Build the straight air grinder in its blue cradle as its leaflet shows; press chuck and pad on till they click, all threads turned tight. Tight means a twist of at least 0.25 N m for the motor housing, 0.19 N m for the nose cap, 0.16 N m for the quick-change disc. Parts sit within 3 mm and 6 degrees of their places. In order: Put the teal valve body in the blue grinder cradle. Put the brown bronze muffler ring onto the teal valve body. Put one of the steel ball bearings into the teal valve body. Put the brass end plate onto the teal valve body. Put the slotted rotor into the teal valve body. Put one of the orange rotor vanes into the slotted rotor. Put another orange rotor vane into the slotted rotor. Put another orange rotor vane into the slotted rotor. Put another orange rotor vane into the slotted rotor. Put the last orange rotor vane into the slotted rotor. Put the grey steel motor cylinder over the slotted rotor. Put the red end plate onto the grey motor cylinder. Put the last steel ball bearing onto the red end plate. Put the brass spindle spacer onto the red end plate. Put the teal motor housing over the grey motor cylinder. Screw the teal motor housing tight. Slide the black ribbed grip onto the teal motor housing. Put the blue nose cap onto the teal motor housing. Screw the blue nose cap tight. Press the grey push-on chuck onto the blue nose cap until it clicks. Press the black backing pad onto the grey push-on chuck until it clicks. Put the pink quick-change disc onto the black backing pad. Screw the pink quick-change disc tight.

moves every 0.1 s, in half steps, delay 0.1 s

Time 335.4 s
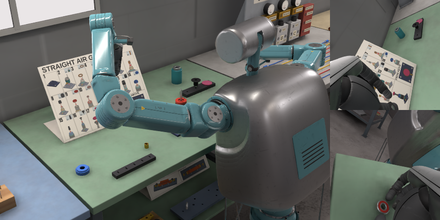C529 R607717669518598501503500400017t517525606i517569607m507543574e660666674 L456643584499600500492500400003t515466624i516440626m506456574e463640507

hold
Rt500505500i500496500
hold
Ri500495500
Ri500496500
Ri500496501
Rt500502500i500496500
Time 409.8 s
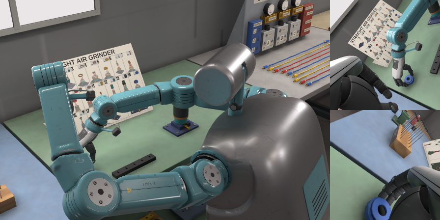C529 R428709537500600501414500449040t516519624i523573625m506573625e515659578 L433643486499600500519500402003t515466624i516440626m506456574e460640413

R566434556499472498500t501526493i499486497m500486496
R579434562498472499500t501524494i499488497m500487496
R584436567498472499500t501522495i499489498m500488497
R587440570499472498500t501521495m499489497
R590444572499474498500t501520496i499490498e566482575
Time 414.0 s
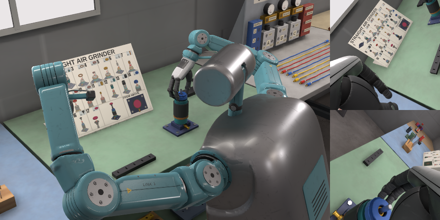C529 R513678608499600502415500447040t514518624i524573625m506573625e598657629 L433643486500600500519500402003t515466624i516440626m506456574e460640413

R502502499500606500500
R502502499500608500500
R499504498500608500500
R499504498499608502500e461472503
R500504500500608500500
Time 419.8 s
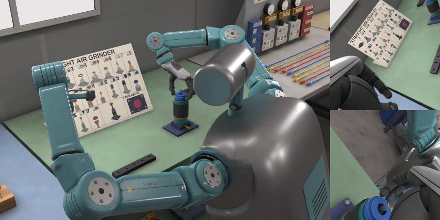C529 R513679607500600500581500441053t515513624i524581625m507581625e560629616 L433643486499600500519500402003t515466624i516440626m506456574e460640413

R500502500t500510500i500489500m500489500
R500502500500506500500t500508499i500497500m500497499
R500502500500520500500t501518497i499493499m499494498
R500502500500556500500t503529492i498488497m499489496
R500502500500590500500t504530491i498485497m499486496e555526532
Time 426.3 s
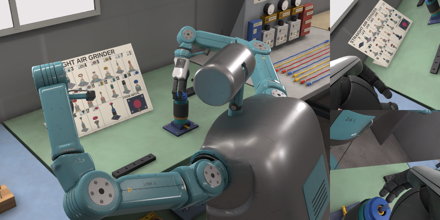C529 R513678608500600500485500401053t515513625i524581625m506581625e581647628 L433643486499600500519500402003t515466624i516440626m506456574e460640413

R500502500502390499500
R500502500502392499500e414474475
R498502501504400499500e432436461 Le500502500
R498500501504412499500e451404448
R502496501502430499500e466414449
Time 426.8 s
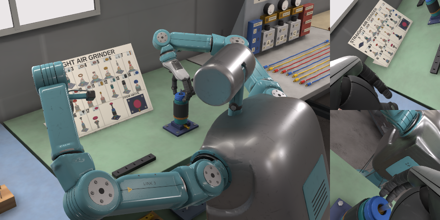C529 R513679608500600500569500428053t515513625i524581625m506581625e562635620 L433643486499600500519500402003t515466624i516440626m506456574e460640413

R503496503502460499500
hold
R501502502
hold
Rt500501500i500499500m500499500
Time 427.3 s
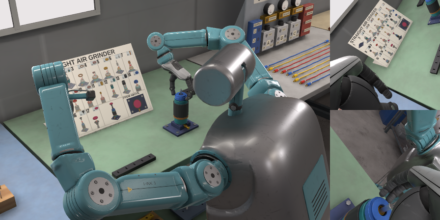C529 R513679608500600500581500441053t515513625i524581625m506581625e560629616 L433643486499600500519500402003t515466624i516440626m506456574e460640413

Rt500507500i500493500m500493500
R500502500t500503500i500496500m500496500
R500502500500506500500t501510499i499495500m500495499
R500502500500514500500t502521495i499491498m500491497e504494499
R500500500500544500500t503532491i498485497m500486496
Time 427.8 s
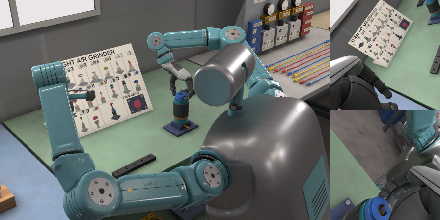C529 R513679608500600500578500437042t515519624i524575625m506575625e560629616 L433643486499600500519500402003t515466624i516440626m506456574e460640413

R501500498500580500500m500486496e547518526
R502500499500602500500t503531490i498483496m499483495e569534538
R502500499498608501500e584538538
R501500498498610501500t503531491i498484497e593540533
R501500498498610501500t503530491i498485497m500485496
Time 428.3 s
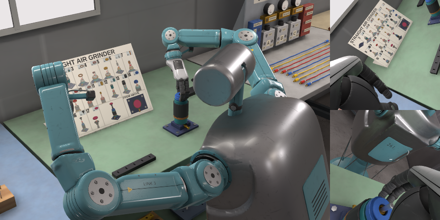C529 R513679608500600501504501400040t515519624i524574625m506574625e578636624 L433643486500600500519500402003t515466624i516440626m506456574e460640413

R501500498498610501500t503529492i499487497m500486496e600532514
R499500498500610500500t503527493i499488498m500488497
R499500498500610500500t503525494i499489498e590532501
R501500496499610502500t503524494m500489497
R499500498499606502500t503523495i499490498
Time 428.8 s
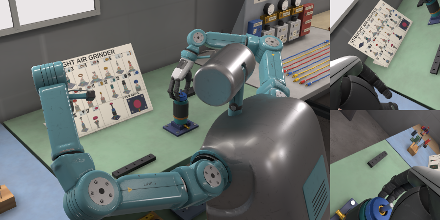C529 R513679607500600501418501443040t514519624i524574625m506574625e601644626 L433643486500600500519500402003t515466624i516440626m506456574e460640413

R499500496500602500500t503522495
R499502496500602500500m500489497e518506497
R499502498500602500500e495506504
R498502501500606500500t504524495
R498502501500608500500e444468502
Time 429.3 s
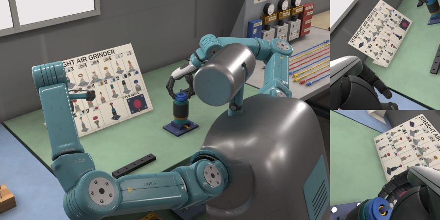C529 R513679607500600500405500532040t514519624i524574625m506574625e604644625 L434643486499600500519500402003t515466624i516440626m506456574e460640413

R498502499502610499500t504525494i498489498m500488497
R498502501502612499500
R498502501501612498500e398432480
R499502502501610498500e399432469
R501502502501610498500
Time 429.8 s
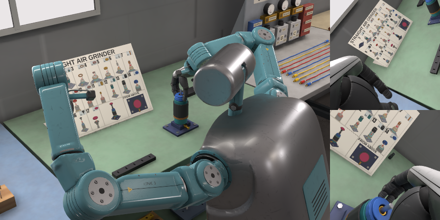C529 R513679607499600500474500597040t514519624i524574625m506575625e582630622 L433643486499600500519500402003t515466624i516440626m506456574e460640413

R500502500501612498500t505524494e407454461
R500502500501612498500e417452451
R500502500501612498500e430452446
R501500502499612498500
R501502502499610498500e448482463
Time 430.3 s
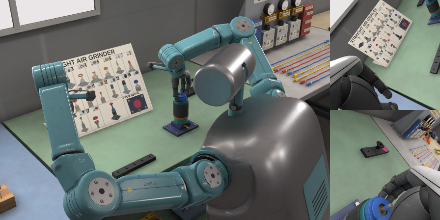C529 R513679608499600500567500574040t516519624i524574625m506575625e563619611 L433643486499600500519500402003t515466624i516440626m506456574e460640413

R500502500499590498500e461482468
R499500498501550498500
hold
hold
R500500500
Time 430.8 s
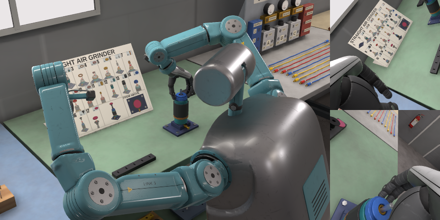C529 R513679608501600501591499541041t516519624i524574625m506575625e558617606 L433643486499600500519500402003t515466624i516440626m506456574e460640413

Rt501519496i499491498m499491497
Rt500507499i500496499m500496499
R500498500t500499500i500501500m500501500
R500498500498494501500i500501500
R500498500498484501500t500499500i500502500m500502500
R500500500498452501500t500498500i500502500m500502500
R500500500501416502500t500495500i500505500m500505500
R502500499501394502500m500505500e555494517
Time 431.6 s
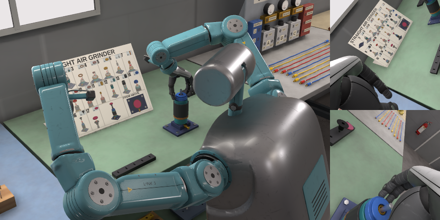C529 R513679608500600499579500562047t516516624i524578625m506578625e562617608 L433643486500600500519500402003t515466624i516440626m506456574e460640413

R502500499500390500500t499497500i500502500m500503500
R499500498500390500500
R500500500500390500500m500499500e581542549
R500500500500390500500e586568558
R500500500500390500500e587586556
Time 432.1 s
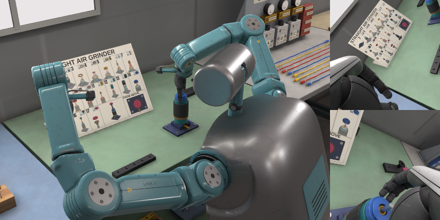C529 R513679608500600500491500600054t515512625i524581625m506581625e581624619 L433643486500600500519500402003t515466624i516440626m506456574e460640413

R500500500501392502500
R502500499501392502500
R502500499500390500500
R501500502500390500500
R501500502498390501500
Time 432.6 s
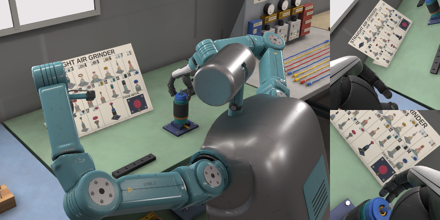C529 R513679607500600501412500547054t515512625i524581625m506581625e602644625 L434643486499600500519500402003t515466624i516440626m506456574e460640413

R500500500498390501500
R498500501498390501500
R498500501500390500500e469502507
R498500501500390500500
R500500500500388500500
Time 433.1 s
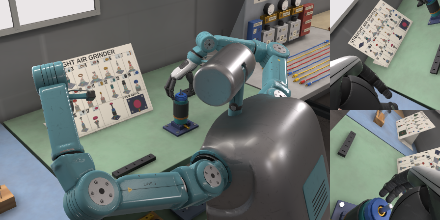C529 R513679608500600500412501452054t515512625i524581625m506581625e600649627 L433643486499600500519500402003t515466624i516440626m506456574e460640413

R498502501500388500500e417488510
R498502501500388500500
R500500500500390500500
R500500500502390499500e401488489
R500500500502390499500e405484482
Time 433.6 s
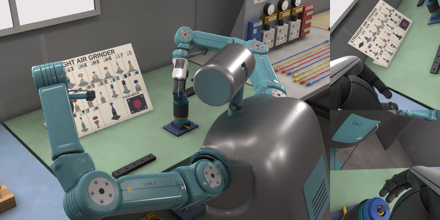C529 R513679608500600499493499400054t515512625i524581625m506581625e577647627 L433643486499600500519500402003t515466624i516440626m506456574e460640413

R500500500502390499500e415474475
R499502498502400499500e432442466
R500500500504412501500e450412452 Le495506504
R502498501504426501500e464410448
R501500504502456499500
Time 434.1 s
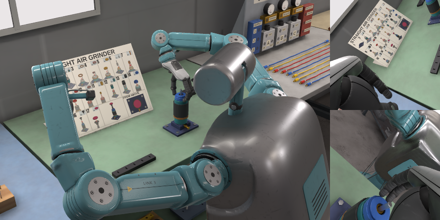C529 R513679607499600499573500432054t515512625i524581625m506581625e561631617 L434643486499600500519500402003t515466624i516440626m506456574e460641413

hold
hold
hold
hold
hold
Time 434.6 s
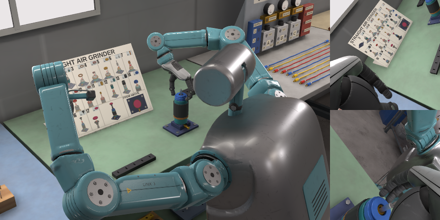C529 R513679608500600499581500441054t515512625i524581625m506581625e560630616 L433643486499600500519500402003t515466624i516440626m506456574e460641413

Rt500503500i500496500m500497500
R500502500t500509500i500491500m500491500
R499502498500506500500t500504500i499499500m500498500
R500502500500520500500t501514498i499494499m500494498e509496502
R500500500500554500500t502524495i498489498m500490497
R500500500500588500500t503532491i499484497m500485496e553516526
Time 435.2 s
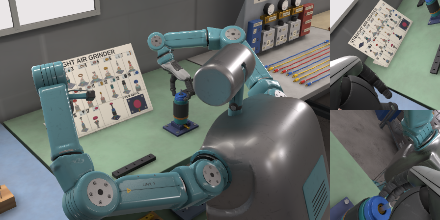C529 R513679608500600500569500428041t515519624i524575625m506575625e562630617 L433643486499600500519500402003t515466624i516440626m506456574e460640413

R502500499500606500500t503530491e576534538
R502500501500610500500t504533490i498483496m499484495e590540538
R502500499498610501500t504532490e595542533
R502500499499610502500t504531491m499485496
R502500499499608502500t504529492i498485497m500486496
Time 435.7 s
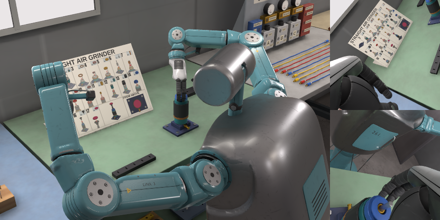C529 R513679608500600501479501402040t514520624i524575625m506574625e584638625 L433643486500600500519500402003t515466624i516440626m506456574e460641413

R502500499498608501500t504527492i499486497m500487496
R501500498498608501500t504525493m500488496e585532500
R501500498501608502500t504524494i499487498m500489497
R501500498501606502500t504523494i498488498
R501500498501602502500m500490498
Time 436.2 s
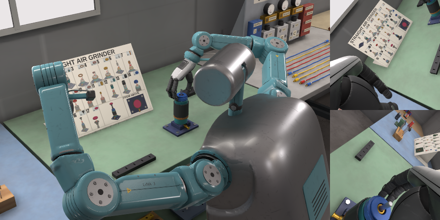C529 R513679608500600501407501463040t515519624i524574625m506574625e605644625 L433643486500600500519500402003t515466624i516440626m506456574e460641413

R501500496501600502500t503523495i498489498e514508498
R499500498500602500500e489506505
R499502498500606500500
R498502499502608499500e438466503
R499500498502610499500
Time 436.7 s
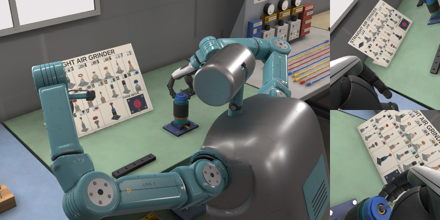C529 R513679608501600500415500553040t514519624i524575625m506574625e600642625 L433643486499600500519500402003t515466624i516440626m506456574e460641414

R498502499502610499500
R498502499502610499500e398434478
R499502498502608499500e401434469
R499500498502586499500
R500500500501556498500
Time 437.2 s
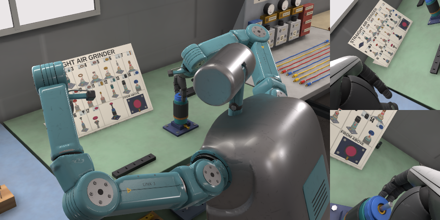C529 R513679607500600500491500600040t513519624i524575625m507575626e578628620 L433643486499600500519500402003t515466624i516440626m506456574e460640413

R500500500501536498500t506522495i499488498m499488497
R499500498501530498500
R499500498499530498500e477482484
R499500498500530500500e481474478
R499500498500524500500t509521495i498489498m499488496
